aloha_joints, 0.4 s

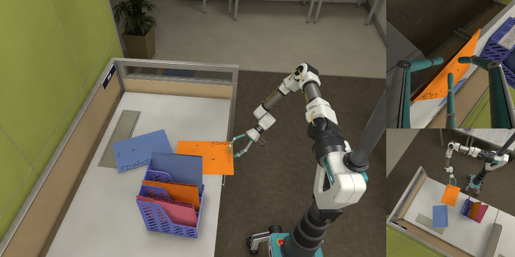R joints 39 97 -94 99 -147 -30 -147, 376 -448 17, 70 44 -55, 47 29 83, 39, tips 0 -26 199, 23 13 200, -22 13 200. Torso joints 360. Base. Camera 528 638 1452, 5 -67 -74, -100 -3 -4
[0.687, 1.690, -1.637, 1.721, -2.561, -0.521, -2.574, 0.22, 0.000, -0.026, 0.199, 0.023, 0.013, 0.200, -0.022, 0.013, 0.200, 0.360, 0.000, 0.000, 0.000]

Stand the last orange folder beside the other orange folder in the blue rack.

[0.699, 1.642, -1.598, 1.727, -2.574, -0.446, -2.551, 0.23, 0.000, -0.027, 0.199, 0.024, 0.014, 0.199, -0.023, 0.013, 0.200, 0.360, 0.000, 0.000, 0.000]
